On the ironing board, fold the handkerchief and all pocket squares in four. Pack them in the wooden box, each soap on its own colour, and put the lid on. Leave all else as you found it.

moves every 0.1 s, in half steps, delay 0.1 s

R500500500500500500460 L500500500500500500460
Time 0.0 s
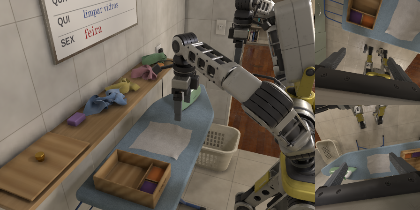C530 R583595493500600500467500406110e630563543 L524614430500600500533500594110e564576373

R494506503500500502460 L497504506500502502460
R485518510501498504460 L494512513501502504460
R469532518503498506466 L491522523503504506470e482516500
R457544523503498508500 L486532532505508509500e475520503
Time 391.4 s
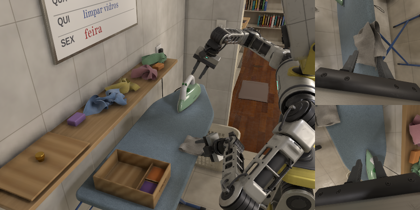C530 R549629535462591517416458535030e618597577 L548692477454557567532582453048e558652370

L503506496
L503504496500502500495
L503504496
L503506496500500500495
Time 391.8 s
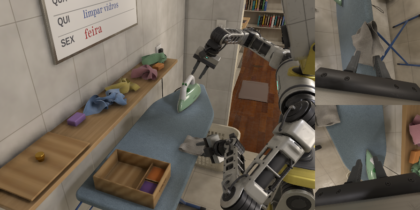C530 R549629535462591517416458535030e618597577 L549693476454557568532582452038e559652369

L503506496
L503506496500500500495
L503506496
L500504498500500500495
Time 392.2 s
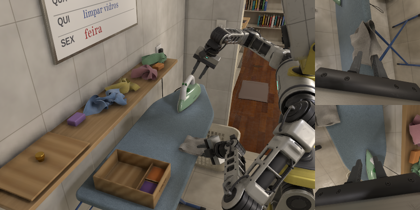C530 R549629535462591517416458535030e618597577 L549694476454557568532582452028e560652369

hold
L500500500500500500495
hold
L500500500500500500495
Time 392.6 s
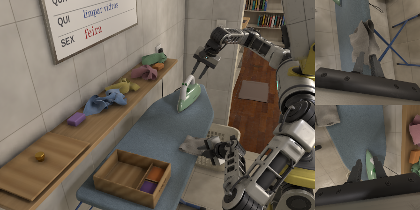C530 R549629535462591517416458535030e618597577 L550695475454557568532582452018e560652368

hold
L500500500500500500496
hold
L500500500500500500497
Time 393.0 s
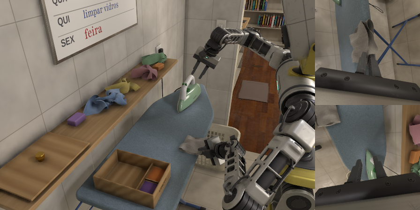C530 R549629535462591517416458535030e618597577 L550695475454557568532582452008e560652368

hold
hold
hold
L500502498500500498497
L500500498
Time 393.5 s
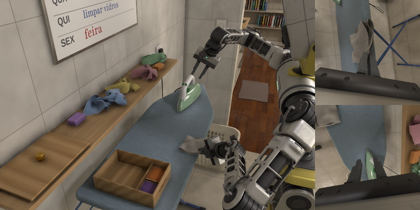C530 R549629535462591517416458535030e618597577 L549694476454557568532582453004e560652368

L500494498
L498484498498500500505
L492468497496500499500
L488452496496500497500
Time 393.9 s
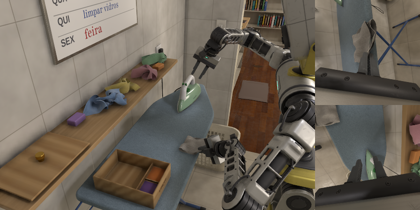C530 R549629535462591517416458535030e618597577 L549692475454558568532582452003e560651368

L484442496496500497500
L483438494496500497500
L479436491496500497500e470454496
L475438489496500497500
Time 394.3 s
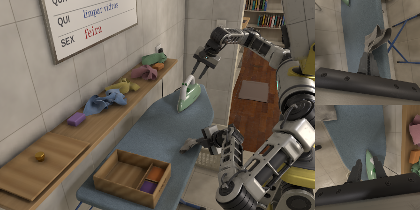C530 R549629535462591517416458535030e618597577 L546679474455560566534580450003e555645367

R500500500 L471440488497500496500
L472444486495500495500
L470448484
L466452483496500497500
